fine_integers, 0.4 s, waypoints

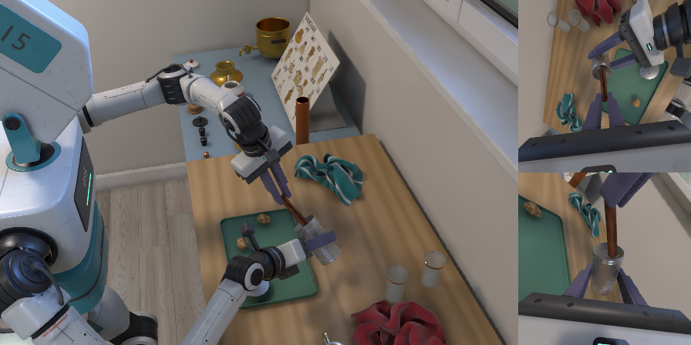R 632 -38 108, 75 54 -38, 61 -37 70, 57. L 556 31 207, 31 5 -95, -84 -45 -30, 13. Base. Camera 386 -878 1053, 10 76 -64, 98 -17 -4
63243,-3803,10799,18526,16850,16691,5715,55634,3145,20744,-24876,15130,-3496,1344,0,0,0

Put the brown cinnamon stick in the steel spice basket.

63257,-3820,10807,18524,16845,16715,4878,58655,-35,17070,-24833,15179,-3726,950,-8,-1,-1
